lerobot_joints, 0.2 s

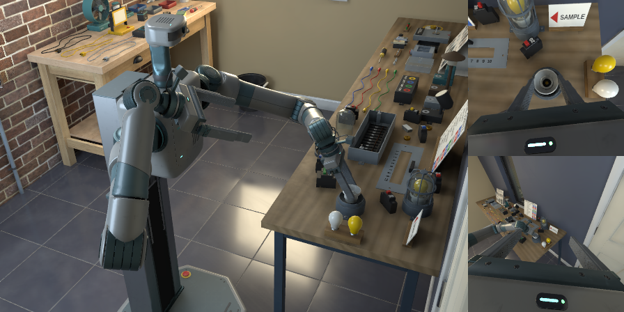R joints 80 60 -6 133 -72 90 48, 422 -247 556, 62 65 -43, 62 -75 -23, 128. L joints 57 39 -60 116 -138 98 69, 650 208 84, 47 5 -88, 12 -99 0, 63. Torso joints 750. Base. Camera 883 -1273 1155, -36 77 -53, 92 40 -4
{"right_j1.pos": 80.1, "right_j2.pos": 60.2, "right_j3.pos": -6.1, "right_j4.pos": 133.5, "right_j5.pos": -71.8, "right_j6.pos": 90.3, "right_j7.pos": 47.9, "right_grip.pos": 100, "left_j1.pos": 57.1, "left_j2.pos": 38.6, "left_j3.pos": -60.2, "left_j4.pos": 116.5, "left_j5.pos": -137.7, "left_j6.pos": 98.1, "left_j7.pos": 68.6, "left_grip.pos": 49, "t1.pos": 750.3, "forward.pos": 0.0, "left.pos": 0.0, "turn_left.pos": 0.0}

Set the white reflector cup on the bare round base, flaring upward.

{"right_j1.pos": 80.1, "right_j2.pos": 60.2, "right_j3.pos": -6.1, "right_j4.pos": 133.5, "right_j5.pos": -71.8, "right_j6.pos": 90.3, "right_j7.pos": 47.9, "right_grip.pos": 100, "left_j1.pos": 56.4, "left_j2.pos": 38.6, "left_j3.pos": -60.5, "left_j4.pos": 116.2, "left_j5.pos": -138.6, "left_j6.pos": 97.4, "left_j7.pos": 68.6, "left_grip.pos": 44, "t1.pos": 750.4, "forward.pos": 0.1, "left.pos": 0.0, "turn_left.pos": 0.0}
